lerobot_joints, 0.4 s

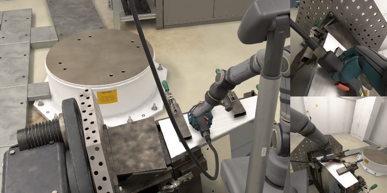R joints 10 9 36 128 35 34 -87, 340 210 900, 1 -15 -99, 10 98 -15, 28, tips 12 17 104, 17 57 105, 4 59 105. Torso joints 522. Camera -1010 616 2075, 80 -11 -59, -16 -99 -3
{"j1.pos": 9.7, "j2.pos": 8.8, "j3.pos": 35.9, "j4.pos": 128.1, "j5.pos": 35.3, "j6.pos": 33.5, "j7.pos": -87.4, "grip.pos": 35, "thumb_x.pos": 11.8, "thumb_y.pos": 17.2, "thumb_z.pos": 104.4, "index_x.pos": 17.3, "index_y.pos": 57.2, "index_z.pos": 105.3, "middle_x.pos": 3.5, "middle_y.pos": 58.6, "middle_z.pos": 105.0, "t1.pos": 522.0}

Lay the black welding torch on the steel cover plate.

{"j1.pos": 9.6, "j2.pos": 13.0, "j3.pos": 35.7, "j4.pos": 129.2, "j5.pos": 35.6, "j6.pos": 28.8, "j7.pos": -90.0, "grip.pos": 19, "thumb_x.pos": 11.1, "thumb_y.pos": 17.0, "thumb_z.pos": 104.5, "index_x.pos": 17.6, "index_y.pos": 58.2, "index_z.pos": 105.3, "middle_x.pos": 3.5, "middle_y.pos": 59.5, "middle_z.pos": 104.8, "t1.pos": 522.1}
